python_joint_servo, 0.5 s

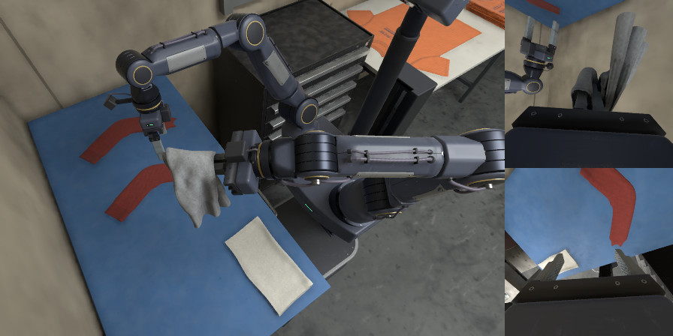R joints 0 28 8 60 -14 92 -152, 534 -237 1170, 3 17 -98, -37 -91 -17, 98. L joints -27 7 3 88 6 28 -22, 526 9 1354, 71 -62 -35, 64 77 -6, 5. Torso joints 530. Base. Camera 625 330 1836, -32 -45 -83, -84 55 2
right.servo_j([0.002, 0.481, 0.140, 1.041, -0.242, 1.614, -2.655])
right.gripper.move(0.098)
left.servo_j([-0.468, 0.116, 0.047, 1.534, 0.108, 0.490, -0.378])
left.gripper.move(0.005)
torso.move(0.530)
base.move(0.000, 0.000, 0.000)

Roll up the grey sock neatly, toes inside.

left.servo_j([-0.665, 0.100, -0.027, 1.675, -0.858, 0.398, -0.454])
left.gripper.move(0.000)
